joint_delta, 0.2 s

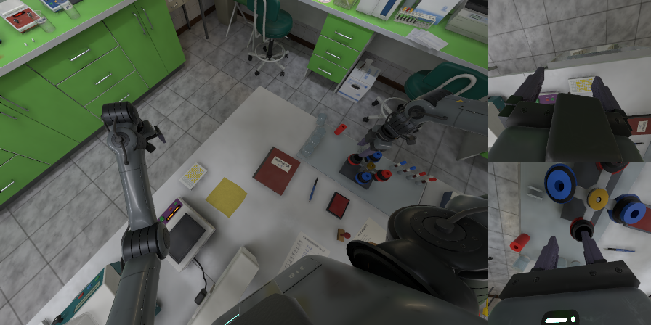R joints 47 107 -83 99 -54 7 35, 217 -655 149, 0 1 -100, -77 64 0, 46. L joints 45 -4 -15 68 0 -105 15, 662 145 228, 14 10 -98, 4 -99 -10, 94. Torso joints 466. Camera 208 -28 813, 31 -18 -93, -50 -86 0

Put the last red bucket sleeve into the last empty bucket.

R497423556390442509466500 L500500501500500500500500
